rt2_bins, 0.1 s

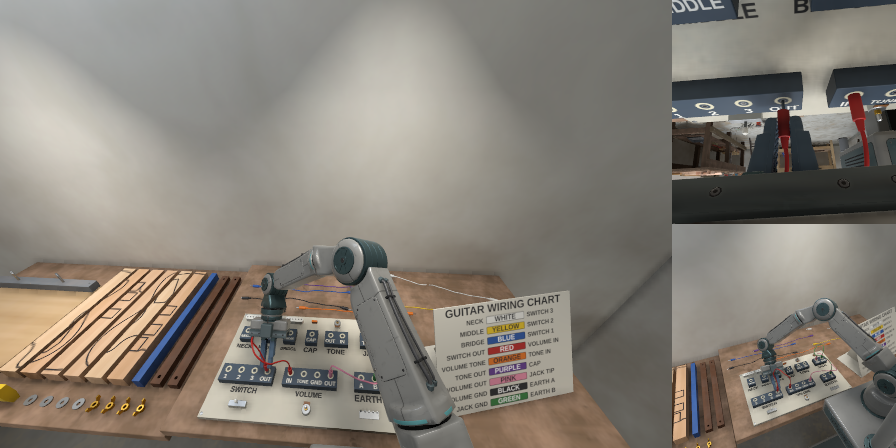R 348 379 72, -71 2 -70, -1 -100 -1, 11. Base. Camera 13 155 768, 85 5 -53, 6 -100 0

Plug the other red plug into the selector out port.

0 128 128 125 128 128 128 255 128 128 128
